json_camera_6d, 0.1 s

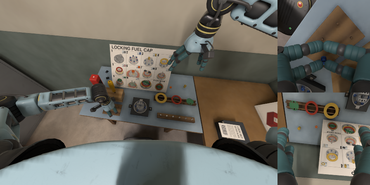R 204 -119 412, 0 50 87, -100 0 0, 112, tips 19 -66 131, 19 66 131, -19 66 131, -19 -66 131. L -180 112 629, 0 50 87, -55 -73 42, 0, tips 19 6 109, 19 -7 109, -19 -8 109, -19 9 110. Base. Head 0 60. Camera 635, 0 -50 -87
{"right": {"position": [0.204, -0.119, 0.412], "rotation": [0.001, 0.866, -0.501, -1.000, 0.001, -0.001], "gripper": 0.112, "thumb": [0.019, -0.066, 0.131], "index": [0.019, 0.066, 0.131], "middle": [-0.019, 0.066, 0.131], "ring": [-0.019, -0.066, 0.131]}, "left": {"position": [-0.180, 0.112, 0.629], "rotation": [-0.838, 0.474, -0.270, -0.546, -0.727, 0.417], "gripper": 0.000, "thumb": [0.019, 0.006, 0.109], "index": [0.019, -0.007, 0.109], "middle": [-0.019, -0.008, 0.109], "ring": [-0.019, 0.009, 0.110]}, "base": [0.000, 0.000, 0.000], "head": [-0.001, 1.046]}

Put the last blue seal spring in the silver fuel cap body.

{"right": {"position": [0.204, -0.119, 0.412], "rotation": [0.001, 0.866, -0.500, -1.000, 0.000, -0.001], "gripper": 0.112, "thumb": [0.019, -0.066, 0.131], "index": [0.019, 0.066, 0.131], "middle": [-0.019, 0.066, 0.131], "ring": [-0.019, -0.066, 0.131]}, "left": {"position": [-0.170, 0.113, 0.615], "rotation": [-1.000, 0.009, -0.007, -0.011, -0.867, 0.498], "gripper": 0.000, "thumb": [0.019, 0.005, 0.108], "index": [0.019, -0.005, 0.108], "middle": [-0.019, -0.005, 0.107], "ring": [-0.019, 0.005, 0.108]}, "base": [0.000, 0.000, 0.000], "head": [-0.001, 1.046]}
